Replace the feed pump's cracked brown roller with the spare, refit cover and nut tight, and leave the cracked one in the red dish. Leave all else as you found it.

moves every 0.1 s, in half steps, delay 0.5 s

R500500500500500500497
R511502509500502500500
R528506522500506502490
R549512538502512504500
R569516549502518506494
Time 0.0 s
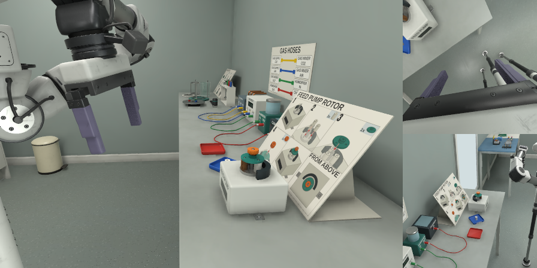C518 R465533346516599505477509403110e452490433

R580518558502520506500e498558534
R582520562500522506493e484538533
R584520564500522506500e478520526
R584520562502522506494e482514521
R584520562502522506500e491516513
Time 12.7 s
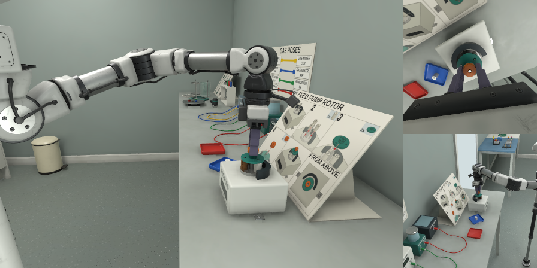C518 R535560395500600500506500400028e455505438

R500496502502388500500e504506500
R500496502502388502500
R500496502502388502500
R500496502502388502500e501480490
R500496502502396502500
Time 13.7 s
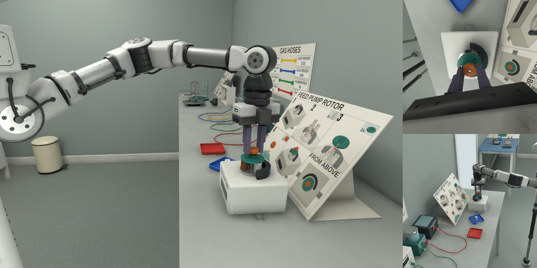C518 R536560395501600499587499550028e454499436

hold
hold
hold
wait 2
R498502498500508500500
R498502498500546500500
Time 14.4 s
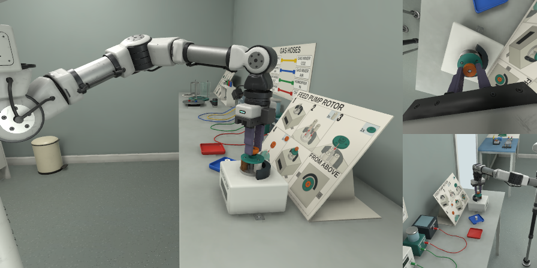C518 R536560395501600500575500566028e454498435

R500500500500586500500
R500500500500608500500
R500502500500612500500
R500500500500612500500
R500500500500610502500
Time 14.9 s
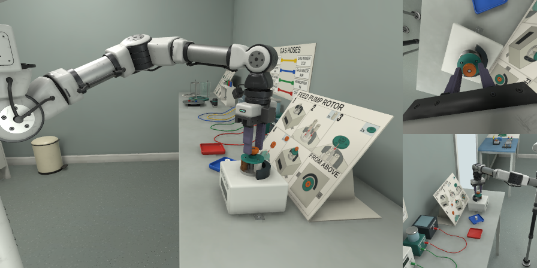C518 R535559395500600500578500562038e454499436

R500500500500610502500
R500502500498612500500
R500500500498612500500
R500500500500612500500
R502500498500612500500
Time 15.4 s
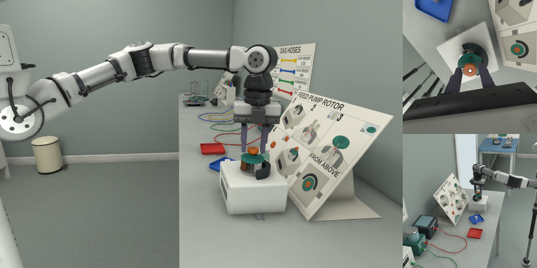C518 R535559395500600500595500470038e455504437

R500500500500610500500
R500500500500610500500
R500500500498612500500e504524504
R500500500498612502500
R500502500500610502500
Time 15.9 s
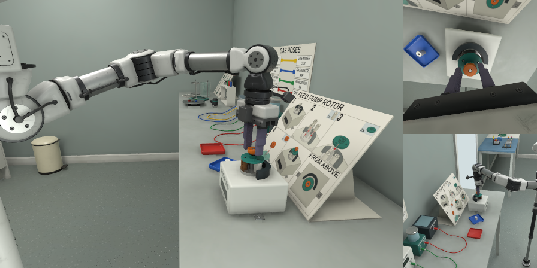C518 R536559395500600500524500403038e456509438

R500500500500610500500
R500500500500612500500
R500500500500612500500
R500502498500612500500
R500500500500612500500
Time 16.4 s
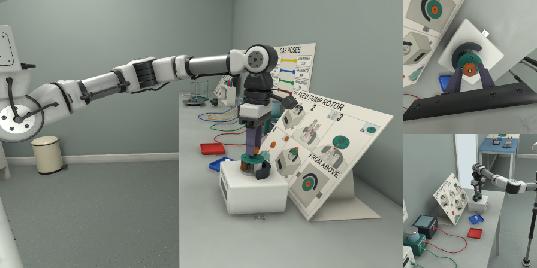C518 R535559395500600500438500421038e457513439

R500500500498612502500
R500500500498610502500
R500502500500610500500
R500500500500612500500
R500500500500612500500
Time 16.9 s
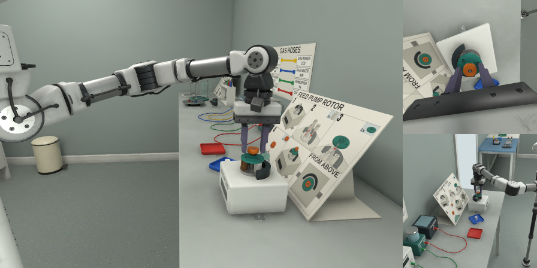C518 R535560395500600500401500511038e457516439

R500500500500612500500e502514500
R500500500500604500500
R500502498500566500500
R500500500500524500500
R500500500
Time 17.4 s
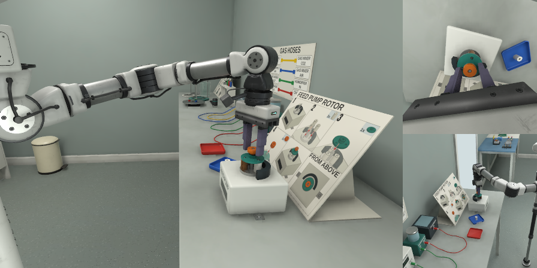C518 R535560395500600500466500594038e458519439

R500500500500500500462
R500500500
hold
hold
hold
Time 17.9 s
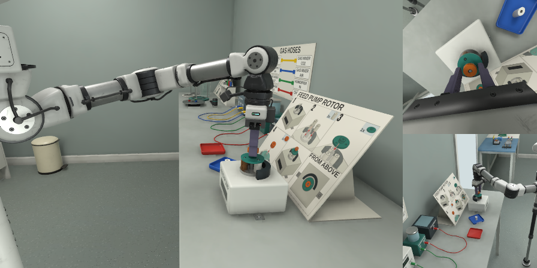C518 R535560395500600500525500597038e458520439

hold
R500500500500492500500
R500500500500454500500
R500500500500414500500
R500500500500394500500
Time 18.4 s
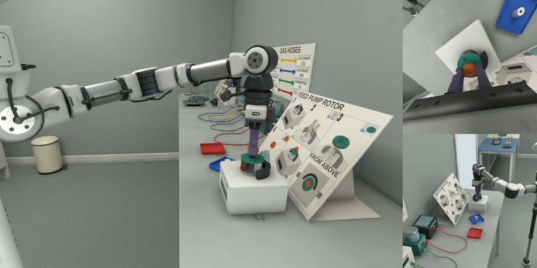C518 R535560395500600500525500597028e458520439

R500498500500390500500
R500498500500388500500
R500498500502388500500
R500498500502388500500e498494500
R500498500502388500500
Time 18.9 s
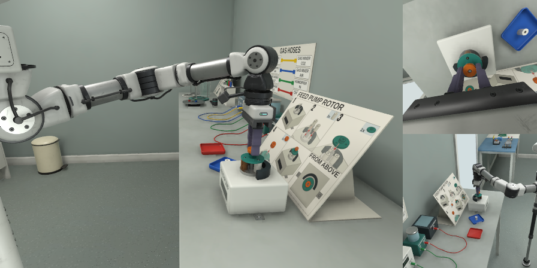C518 R535560395500600500484500599028e458520439

R500498500502388500500
R500498500502388500500
R500498500502388500500
R500498500502388500500
R500498500502388500500
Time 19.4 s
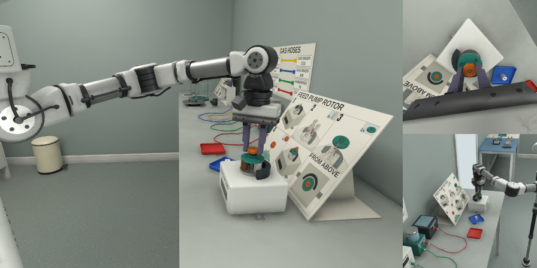C518 R535560395500600500408500538028e457517439

R500498500502388500500
R500498500502388500500
R500498500502388500500
R500498500502388500500
R500496500502388500500
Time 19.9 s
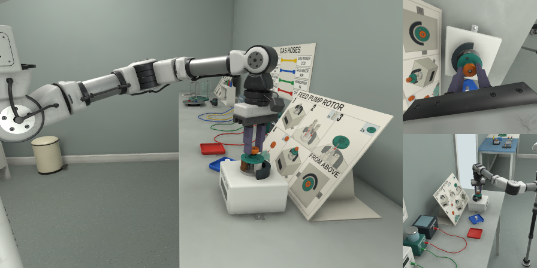C518 R535560395500600500425500433028e457514439

R500496500502388500500
R500496500502390500500e500486496
R500496500502390500500
R500496500502388502500
R500496500502388502500
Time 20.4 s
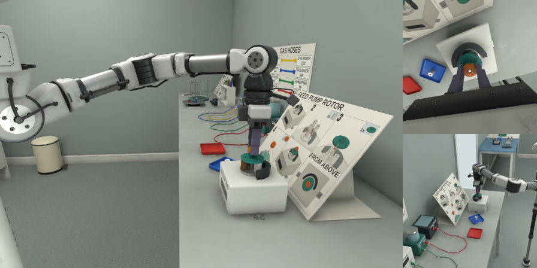C518 R535560395500600499518499402028e456509439

R500496500502388502500
R500496502502388502500
R500496502502388502500
R500496502502388502500
R500496500502396502500
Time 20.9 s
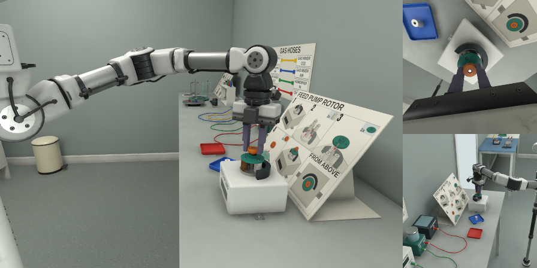C518 R536559395501600499593499463028e455505438

R500496500502432502500
hold
hold
hold
R500496502500500500510
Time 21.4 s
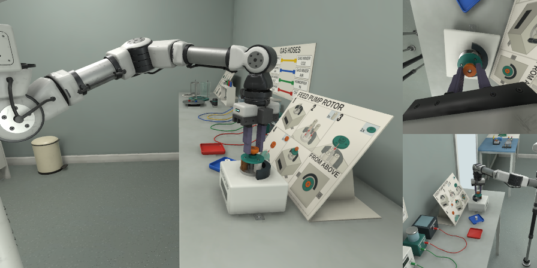C518 R536559395501600500582499558028e454499436

hold
hold
hold
R500502498500524502500
R500502498500568502500
R498500500500600500500
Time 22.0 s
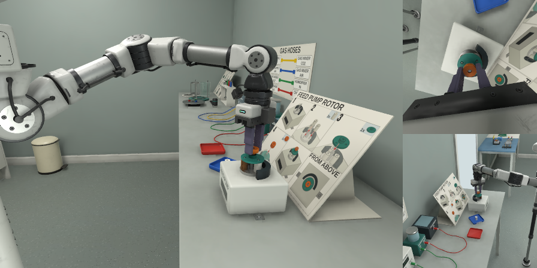C518 R536559395501600500574500567030e454498435

R498500500498610500500
R500500500500612500500
R500502500500612500500
R500502500500612500500
R500500500500612500500e506528506
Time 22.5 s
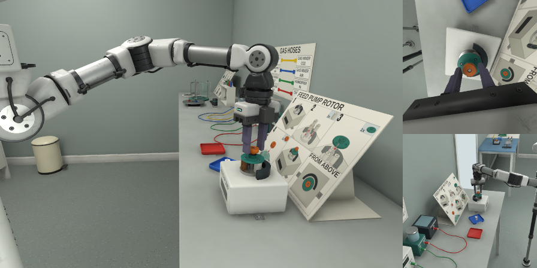C518 R536559395500600500595500531038e455500436

R500500500498612500500
R500502500500610502500
R500500500500610500500
R500500500500612500500
R500500500498612500500
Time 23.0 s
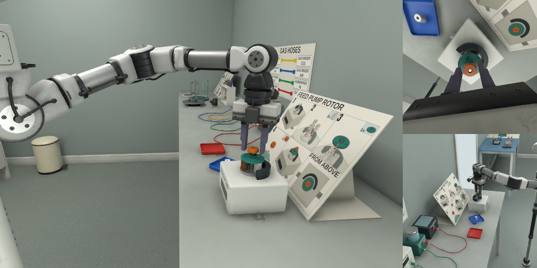C518 R535559395500600500582500443038e455505437

R502500500500612502500
R500500500500612500500
R500500498500612500500
R500502500498610500500
R500500500500610502500
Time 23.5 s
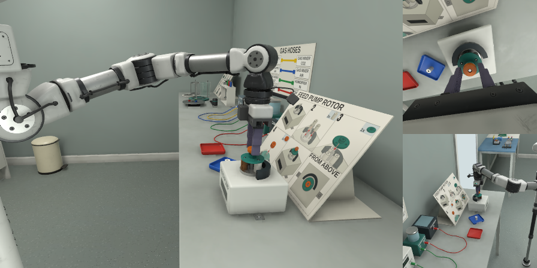C518 R535559395500600500495500400038e456510439

R500500500500612502500
R500500500500612500500
R500502500498612500500
R500500500500612500500
R500500500500612500500e506516498
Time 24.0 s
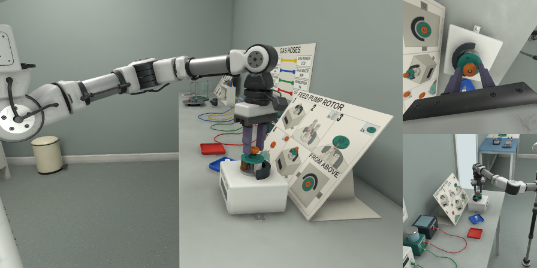C518 R536559395500600500413500451038e457514439

R500500500500612500500
R500502500500612502500
R500500500500612500500
R500500498500610500500
R500500500500610500500
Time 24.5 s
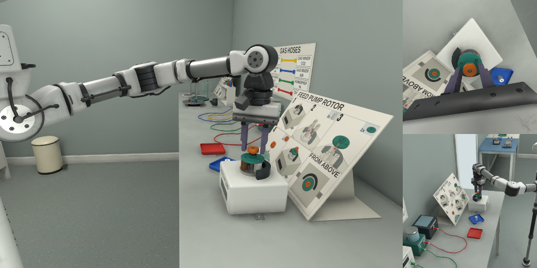C518 R536559395501600500413500549038e457517439

R500502500500588502500
R500502500500544502500
R500500500500512500500
hold
R500498500500500500462
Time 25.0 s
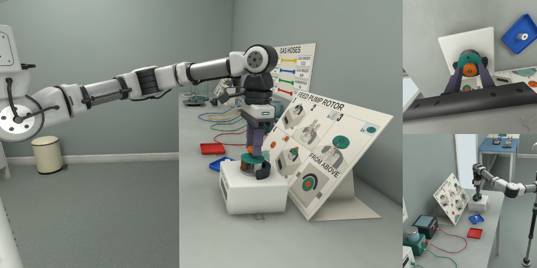C518 R535559395501600500506500600038e458520439

R500500500
hold
hold
hold
hold
R500500500500474500500
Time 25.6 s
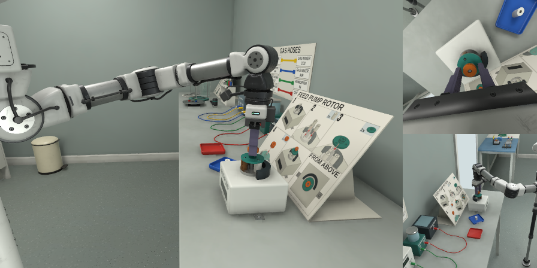C518 R535559395500600500526500597038e458520439

R500500500500432500500
R500500500500400500500e494470500
R500500500500390500500
R500500500502388498500
R500498500502388498500
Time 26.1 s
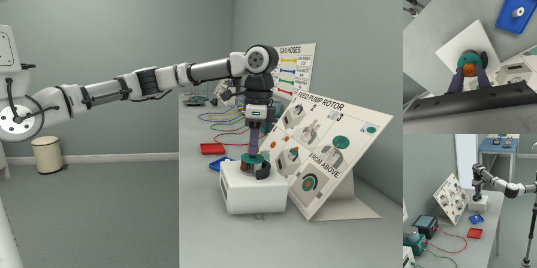C518 R535560395500600500524500597028e458520439

R500498500500390500500
R500498500500390500500
R500498500502388500500
R500498500502388500500
R500498500502388500500
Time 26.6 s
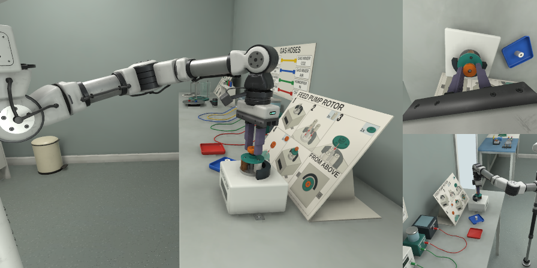C518 R535559395500600500446500584028e457515439

R500498500500388500500
R500498500502388500500
R500498500502388500500e498492498
R500498500502388498500
R500498500502388498500
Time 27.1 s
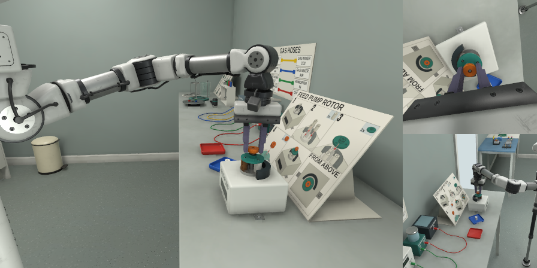C518 R535559395500600500400500499028e456511439

R500498500502388498500
R500498500502388500500
R500498500502388500500
R500498500502388500500
R500498502504388500500
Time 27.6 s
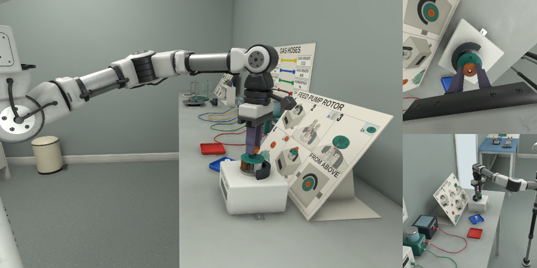C518 R535559395500600500449500414028e456508438

R500496502504390500500e500486494
R500496502502390502500e504502498
R500496500502388502500e504510500
R500496502502386502500
R500496502502388502500
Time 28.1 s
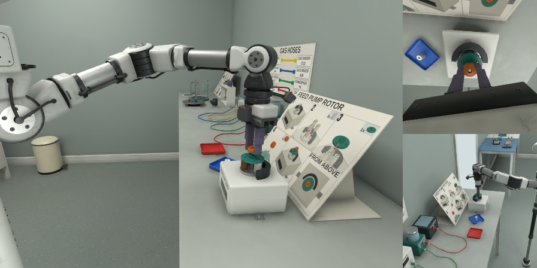C518 R535559395500600499546499411028e455503437

R500496502502388502500
R500496502502388502500
R500496502502412502500
R500496502502456502500
hold
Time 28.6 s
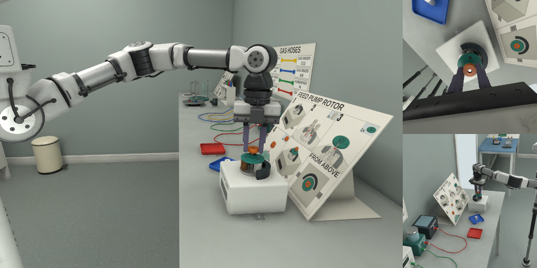C518 R536559395501600499600499503028e454501436

hold
R500496502500500500510
hold
hold
hold
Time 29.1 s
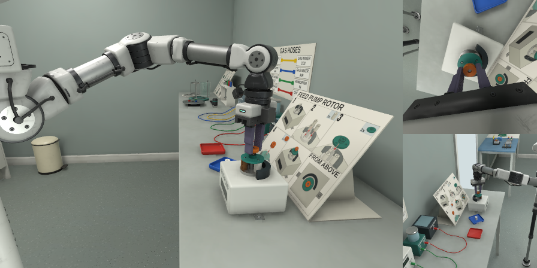C518 R536559395500600500574500567028e454497434

R500500498500508500500
R500502498500546500500
R500502500500588500500
R500502500500610502500
R500500500500614500500
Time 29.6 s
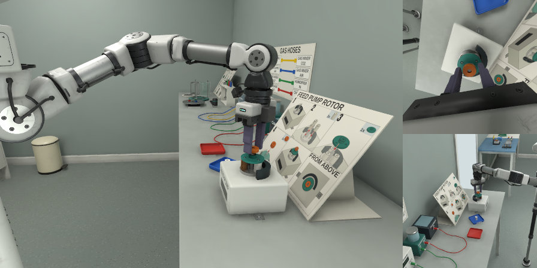C518 R536558395500600500574500567038e454496435

R500500498498614500500
R500500500498614500500
R500500500500614500500
R500500500500614500500
R500500500500614500500
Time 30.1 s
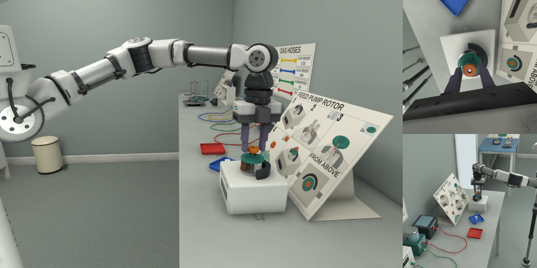C518 R536559395500600500600500500038e455501436

R500502500500614500500e506528506
R500500500500614500500
R500502500500612502500
R500500500500612502500
R500500500498614500500
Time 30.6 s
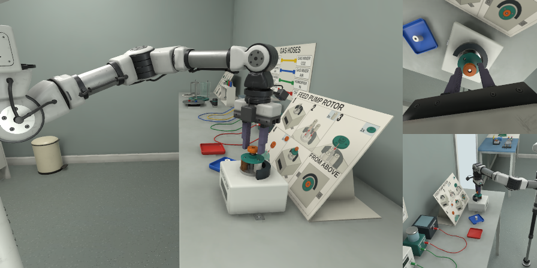C518 R536559395500600500551500414038e456506438

R500500500498614500500
R500502500500614500500
R500500498500614500500
R500500500500614500500
R500500500500614502500
